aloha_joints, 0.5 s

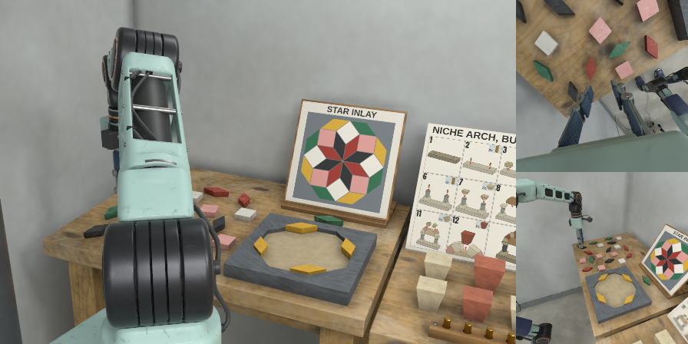R joints -43 60 12 50 -11 73 60, 471 490 111, -2 -3 -100, -13 -99 3, 43. Torso joints 329. Base. Camera -364 -372 652, 78 50 -37, 55 -84 2
[-0.756, 1.047, 0.203, 0.876, -0.192, 1.269, 1.050, 0.31, 0.329, 0.000, 0.000, 0.000]

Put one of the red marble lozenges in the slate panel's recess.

[-0.747, 1.201, 0.193, 0.706, -0.195, 1.253, 1.011, 0.31, 0.329, 0.000, 0.000, 0.000]
